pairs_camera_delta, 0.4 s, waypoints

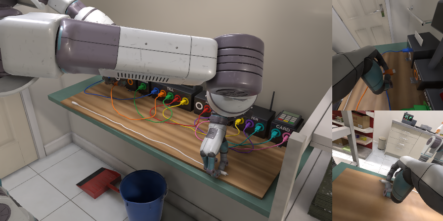R 180 217 1048, 20 93 31, -69 36 -63, 0, tips 25 44 133, 30 68 135, 9 56 79. L -249 -125 1495, 9 65 75, 95 17 -27, 6, tips 25 -37 133, 27 -71 136, 9 -56 78. Base. Camera 730, 0 -86 -51

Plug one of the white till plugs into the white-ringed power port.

R: position x=+0 y=+1 z=+0 grip=+1 thumb thumb_x=+2 thumb_y=+16 thumb_z=-8 index index_x=+1 index_y=-14 index_z=-8 middle middle_x=+0 middle_y=+0 middle_z=-1 | L: position x=+20 y=+5 z=+26 rotation rx=+0.4 ry=+11.9 rz=+6.5 grip=-6 thumb thumb_x=+2 thumb_y=-20 thumb_z=-10 index index_x=+5 index_y=+22 index_z=-15 middle middle_x=+0 middle_y=+0 middle_z=+0 | base forward=+0 left=+0 turn_left=+0.0
